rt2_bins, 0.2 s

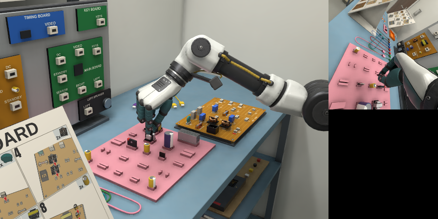R 600 -164 99, 23 -6 -97, 63 77 10, 0, tips 15 36 125, 17 50 125, 7 45 63, -10 41 57, -21 41 51. Base. Camera 420 589 489, 17 -90 -40, -98 -20 3

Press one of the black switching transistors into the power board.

0 107 99 129 128 130 99 255 128 128 128 128 128 128 128 128 128 128 129 127 128 129 127 128 128 128
